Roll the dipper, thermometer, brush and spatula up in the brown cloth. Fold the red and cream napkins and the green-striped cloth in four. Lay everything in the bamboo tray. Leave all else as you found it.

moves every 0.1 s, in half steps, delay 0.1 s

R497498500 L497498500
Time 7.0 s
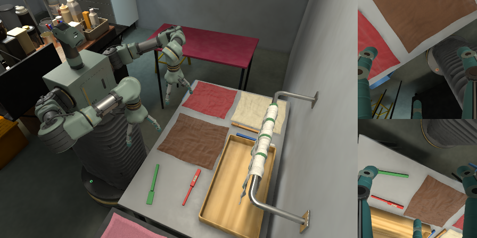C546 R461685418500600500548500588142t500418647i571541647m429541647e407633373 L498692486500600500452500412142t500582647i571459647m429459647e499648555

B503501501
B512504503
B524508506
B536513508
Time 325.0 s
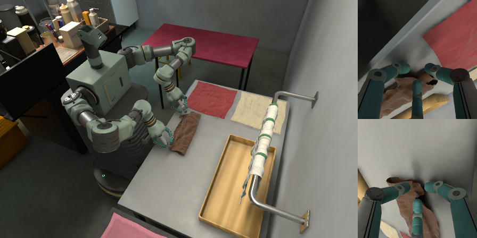C546 R487733434545587479471536588030t500477646i520512647m480512647e437654386 L508733497546587479556490582030t500523647i520488647m480488647e517673569

R482484508505500513500t500499501i501500500m499500500 L485486507507500515500t500501500i501499500m499500500
R486478506508500518500 L489480506509500520500e497482509
R492472503510500521500t500497500i503501500m497501500 L494474503509500522500t500503500i503499500m497499500e496482507
R497466500512500525500 L501466499511500524500
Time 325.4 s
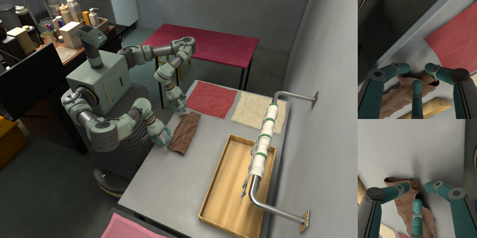C546 R484731435540590481469533589031t500476647i520512647m480512647e436653386 L506732498539590482557492582032t500524647i520488647m480488647e517672570

R501462499512500525500t500497500i503502500m497502500 L504462498511500524500t500503500i503499500m497498500
R504462498512500525500t500498500 L507462496510500521500
R504464498510500521500t500498500 L507464496509500520500i502499500
R504470498509500517500i501501500 L507470496507500515500t500501500
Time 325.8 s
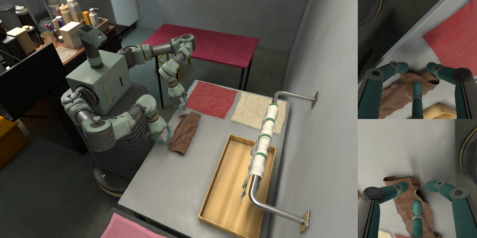C546 R484726435527595487465523591038t500473647i523513647m477513647e434650385 L506727498527596488558494581038t500527647i523487647m477487647e516668571

R503476500506500511500 L507474496505500513500
R500484500504500507500
hold
hold
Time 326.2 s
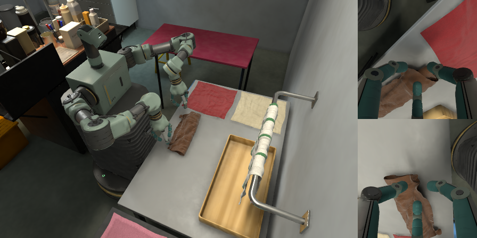C546 R484722435520598491464516592040t500472647i524514647m476514647e433648385 L508723498519598491558496581040t500528647i524486647m476486647e516666570

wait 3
R500498500
hold
R500500500
hold
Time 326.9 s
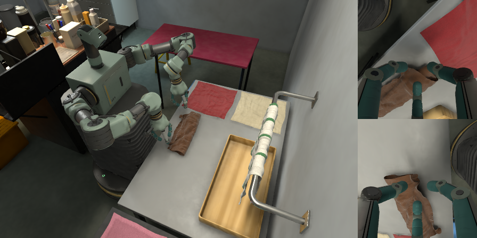C546 R485722435519598491463515592040t500472647i524514647m476514647e433648385 L508723498519598491558496581040t500528647i524486647m476486647e516666570

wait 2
L499498501
B500501500
B502507500
B505518500
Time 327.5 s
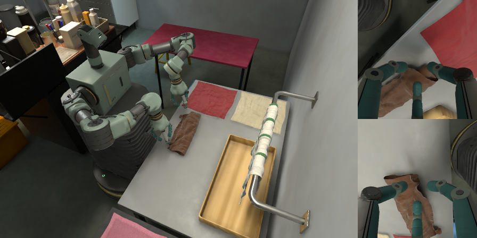C546 R485722435519598491463515592040t500472647i524514647m476514647e433648385 L508723498519598491558496581040t500528647i524486647m476486647e516666571

R500496503 B509533500
Re502494504 B513546500
B516556500
L503500506 B517562500
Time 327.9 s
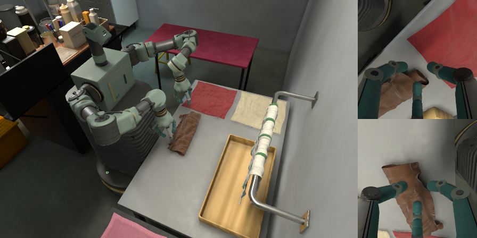C546 R491722443519598492463515592040t500472647i524514647m476514647e441648394 L515722506519598491558496581040t500528647i524486647m476486647e523666580

B517565500
B517564500
B516559500
B514551500
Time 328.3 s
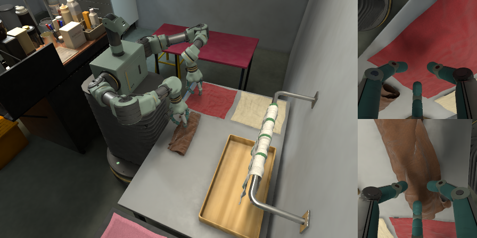C546 R509722464519598491463515592040t500472647i524514647m476514647e457647414 L532723527519598491558496581040t500528647i524486647m476486647e540666599

B512541500
B508528500
B504514500
hold
